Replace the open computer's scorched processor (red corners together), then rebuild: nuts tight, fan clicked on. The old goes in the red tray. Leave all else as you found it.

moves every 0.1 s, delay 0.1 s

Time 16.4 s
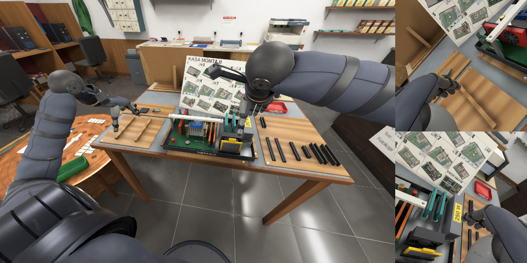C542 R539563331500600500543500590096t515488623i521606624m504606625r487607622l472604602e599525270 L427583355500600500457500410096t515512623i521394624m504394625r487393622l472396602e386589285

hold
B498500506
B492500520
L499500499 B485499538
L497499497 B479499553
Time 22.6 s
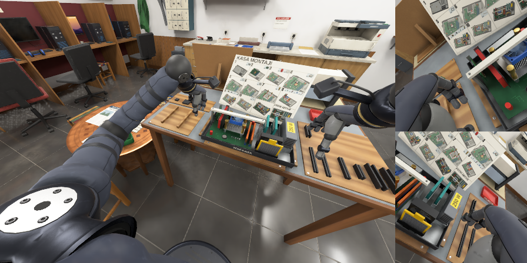C542 R584563310500600500543500590096t515488623i521606624m504606625r487607622l472604602e630534233 L505576366499600500458500409034t515477624i524428625m506428625r490460566l478460559e428575329

L556499507
L556500507
L555502508
L554504508
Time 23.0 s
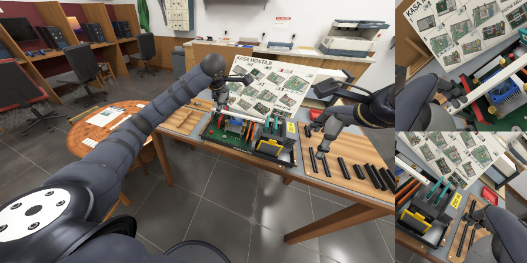C542 R584564310500600500543500590096t515488623i521606624m504606625r487607622l472604602e630534233 L529576369499600500458500409035t515478624i524427626m506428625r490460567l478460560e450572334

L545509507500499499500
L529515504
L513519502
L504521501
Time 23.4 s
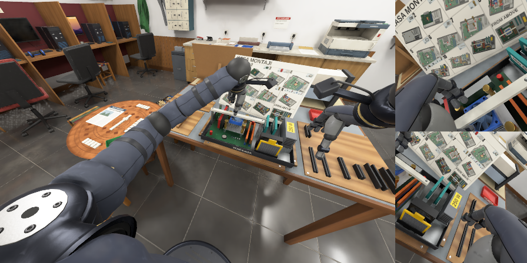C542 R584564310500600500543500590096t515488623i521606624m504606625r487607622l472604602e630534233 L545581372499600500459500409035t515478624i524427626m506428625r490460567l478460560e466570333

L500516501
hold
hold
hold
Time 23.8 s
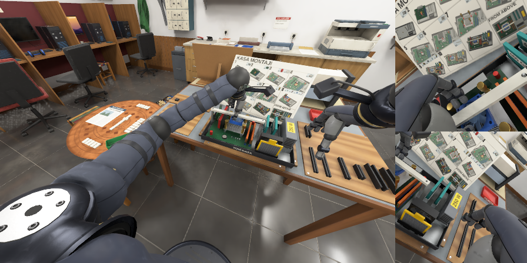C542 R584564310500600500543500590096t515488623i521606624m504606625r487607622l472604602e630534233 L546586372500600500459500409035t515478624i524427626m506428625r490460567l478460560e466574333

hold
Lt500496501i500506500m500504501
hold
Lt500496500i500507499m500505500
Lt500494500i500507500m500506500
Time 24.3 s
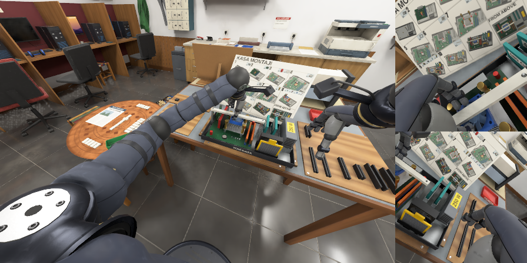C542 R584564310500600500543500590096t515488623i521606624m504606625r487607622l472604602e630534233 L546586372500600500459500409028t515475625i524433626m506431626r490460567l478460560e466574333

Lt500494500m500506500
Li500505500m500505500
Lt500495500i500506500m500506500
Lt500499500i500502500m500506500
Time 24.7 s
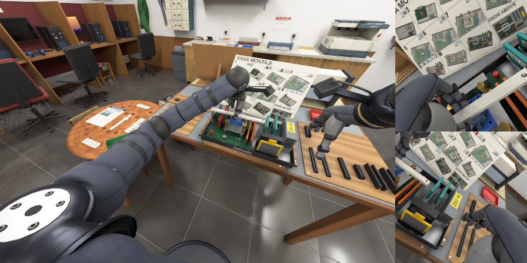C542 R584564310500600500543500590096t515488623i521606624m504606625r487607622l472604602e630534233 L546586372500600500459500409016t515470625i524439626m506438626r490460567l478460560e466574333

Lm500503500
Lt501487496i499506497m500504497r500500498l501500499
Lt502476492i498511496m500508495r500500497l501500497
Lt503469487i497515494m499512493
L500498500t503471488m499513494r500500497
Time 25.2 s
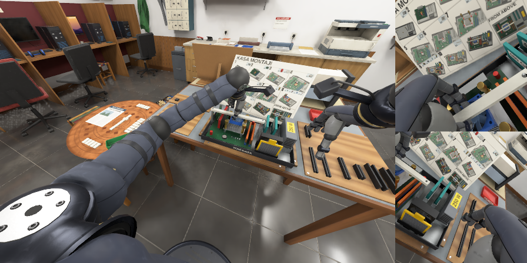C542 R584564310500600500543500590096t515488623i521606624m504606625r487607622l472604602e630534233 L546586372500600500459500409013t515468625i524440625m506440625r490460565l479460559e466574333

L500494500r500500497l500500498
L500490500i498516494l501500498
L500488500r500500497l501500498
L500490500r500500497l500499498
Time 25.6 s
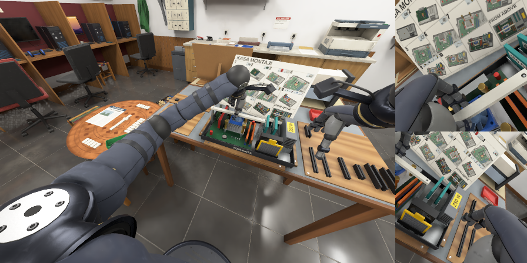C542 R584564310500600500543500590096t515488623i521606624m504606625r487607622l472604602e630534233 L546584372500600500459500409012t515467624i523440625m506440625r490460562l479460556e466573333

hold
Lr500499497l500500498
Ll500499498
hold
L495495500
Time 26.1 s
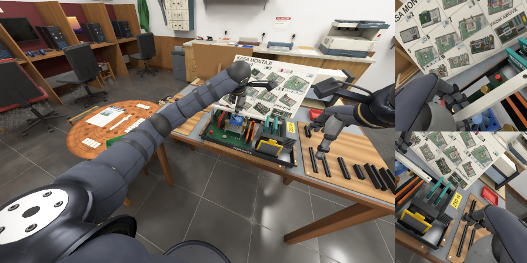C542 R584564310500600500543500590096t515488623i521606624m504606625r487607622l472604602e630534233 L546581372500600500459500409012t515467624i525440625m506440625r491459558l479460553e467571333

L488487501r499499499l500499499e490491504
L475485503e480493505
L460489505
L451497507r500498499
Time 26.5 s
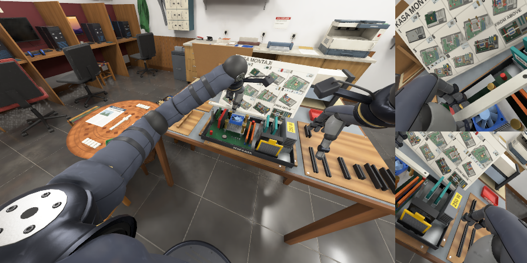C542 R584563310500600500543500590096t515488623i521606624m504606625r487607622l472604602e630534233 L541577373500600500459500409012t515467624i525440625m506440625r490459557l478458552e462569334

L449502508
L449506507
L450508507
L450510507500499500500
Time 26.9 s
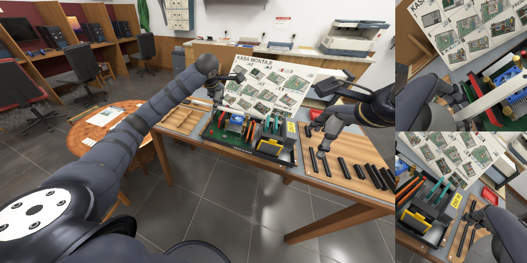C542 R584563310500600500543500590096t515488623i521606624m504606625r487607622l472604602e630534233 L519577376500600500459500409012t515467624i525440625m506440625r490457556l478458551e444573333

L450512507
L451514507e456503485
L452515507e455501482
L452516506
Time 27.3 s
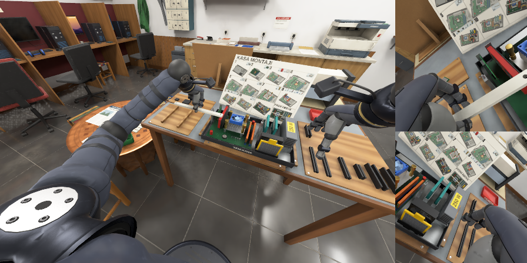C542 R584563310500600500543500590096t515488623i521606624m504606625r487607622l472604602e630534233 L498583379500600500460500408012t515467624i525440625m506440625r490457556l478458551e425576328

L452518506
L454521507499499500500
L456524506
L462526505
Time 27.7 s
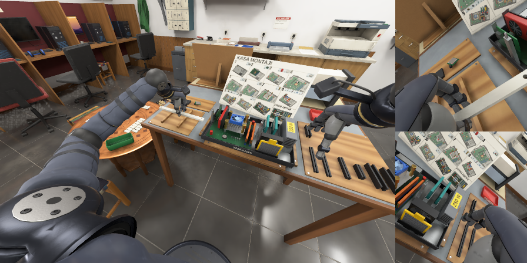C542 R584563310500600500543500590096t515488623i521606624m504606625r487607622l472604602e630534233 L477591381500600500460500408012t515467624i525440625m506440625r490457556l478458551e407576318

L472527504
L483524502
L493518501
L499510500
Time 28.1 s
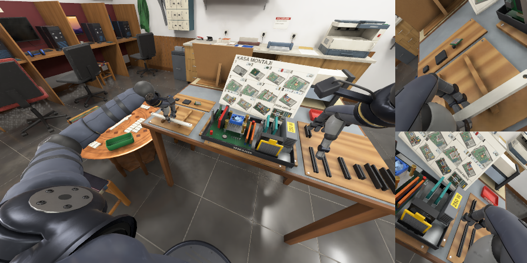C542 R584563310500600500543500590096t515488623i521606624m504606625r487607622l472604602e630534233 L465602383501600499460500408012t515467624i525440625m506440625r490457556l478458551e396575310

L501504500
L500501500501500501500
hold
L500500499500500500500
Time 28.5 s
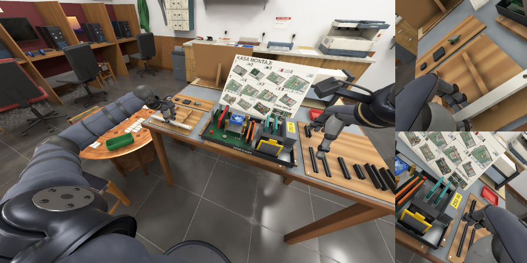C542 R584563310500600500543500590096t515488623i521606624m504606625r487607622l472604602e630534233 L464605383500600500460500408012t515467624i525441625m506440625r490457556l478458551e396575309

Lt502485495i498508497m500507497
Lt501500500i500501500m500501500
Lt500501500i500498500m500498500
Lt500502500i500497500m500497500
Lt500503500i500496500m500496500
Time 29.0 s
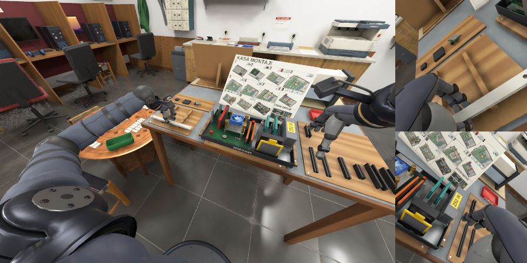C542 R584563310500600500543500590096t515488623i521606624m504606625r487607622l472604602e630534233 L464605383500600500460500408015t515470625i525439626m506439626r490457556l478458551e396575309

Lt500507500i500492500m500493500r500501502l500501501
Lt500509500i500490500m500491500r500504503l501502505
Lr500501505l500501503
Lt500503500i499496500r500501503l501502505
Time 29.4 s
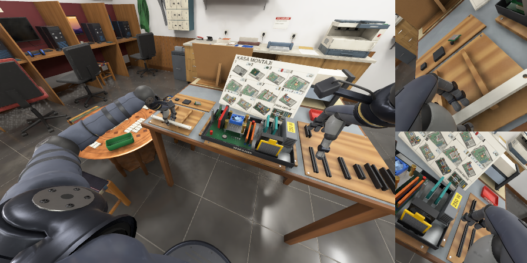C542 R584563310500600500543500590096t515488623i521606624m504606625r487607622l472604602e630534233 L464605383500600500460500408029t515476625i525432626m506432625r490458557l478459553e396575309

Lr500499505l500501504
hold
Lr500499503
Lr500500502l501500501
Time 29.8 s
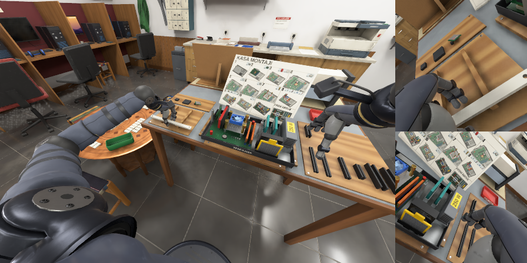C542 R584563310500600500543500590096t515488623i521606624m504606625r487607622l472604602e630534233 L464605383500600500460500408036t515479625i524428626m506428625r490459563l478461558e396575309

hold
L500496500
L500491500r500501501
L500486500
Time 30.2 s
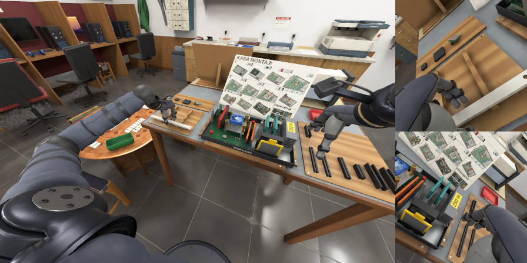C542 R584563310500600500543500590096t515488623i521606624m504606625r487607622l472604602e630534233 L464604383500600500460500408036t515479625i524428626m506428625r490459565l479461559e396575309

L500484500
L500488500
L500494500
hold
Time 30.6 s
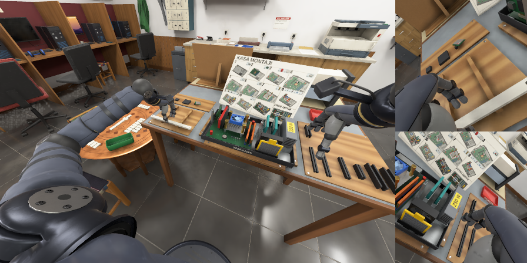C542 R584563310500600500543500590096t515488623i521606624m504606625r487607622l472604602e630534233 L464599383500600500460500408036t515479625i524428626m506428625r490460566l479461559e396574310

hold
hold
L507490499t500508500i500493500m500492500
L516479497t500516500i500484500m500484500
L529473495t500516500i500484500m500484500
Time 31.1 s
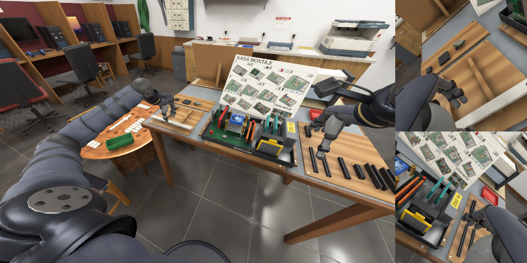C542 R584563310500600500543500590096t515488623i521606624m504606625r487607622l472604602e630534233 L465597383500600500460500408038t515480625i524427626m506426625r490460566l479461559e398574311

L540474494
L547477493
L550480493
L551483492
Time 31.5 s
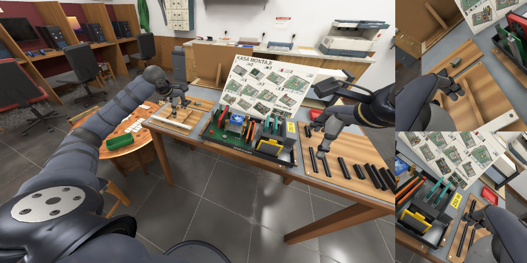C542 R584563310500600500543500590096t515488623i521606624m504606625r487607622l472604602e630534233 L481586381500600500460500408069t515495625i524411626m506411625r490460566l479461559e411576321

L551485492
L551488492
L551490492500501500500e542493514
L552492492
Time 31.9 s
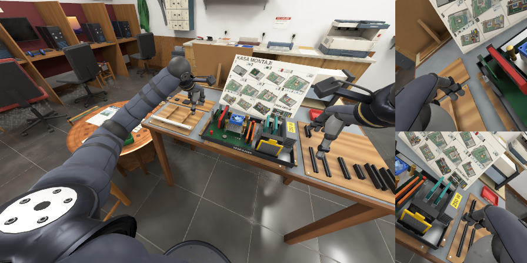C542 R584563310500600500543500590096t515488623i521606624m504606625r487607622l472604602e630534233 L503580378500600500460500408070t515496625i524411626m506411625r490460566l479461559e430575330

L552494492
L553498492
L553501492
L551507492
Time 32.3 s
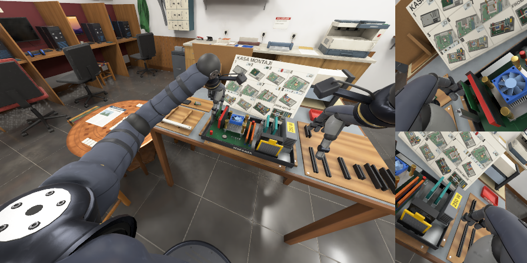C542 R584563310500600500543500590096t515488623i521606624m504606625r487607622l472604602e630534233 L526577374500600500460499408070t515496625i524411626m506411625r490460566l479461559e450572334

L548513492
L535521494
L521526497
L508526499
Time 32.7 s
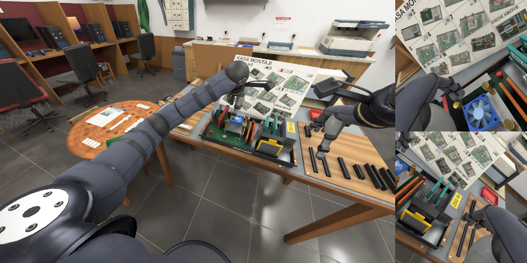C542 R584564310500600500543500590096t515488623i521606624m504606625r487607622l472604602e630534233 L545583371499600500460499409070t515496625i524411626m506411625r490460566l479461559e466572333

L502520499
L499511500
hold
hold
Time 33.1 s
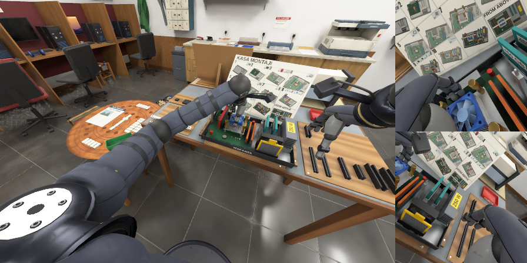C542 R584563310500600500543500590096t515488623i521606624m504606625r487607622l472604602e630534233 L548591371500600500460500408070t515496625i524411626m506411625r490460566l479461559e466577331

L500499500500501500500
Le497496502
L500500500
hold
